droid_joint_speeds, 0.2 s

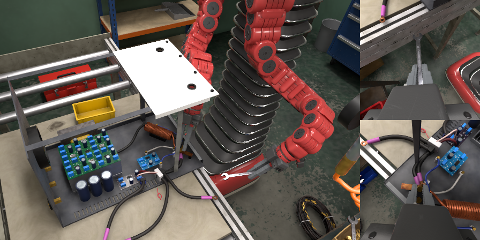R joints -67 10 15 24 16 -33 27, 473 287 65, 39 31 -87, 62 -78 -1, 12. L joints 71 5 25 25 90 -35 -76, 290 480 23, 53 -26 -81, -43 -90 0, 9. Torso joints 677. Camera 856 864 916, -37 -59 -72, -87 48 6

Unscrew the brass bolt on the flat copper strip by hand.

[0.25, -0.01, 0.01, 0.01, 0.47, 0.05, -0.77, 1.00, 0.00, 0.00, 0.00, 0.00, 0.00, 0.00, 0.00, 1.00, 0.000]
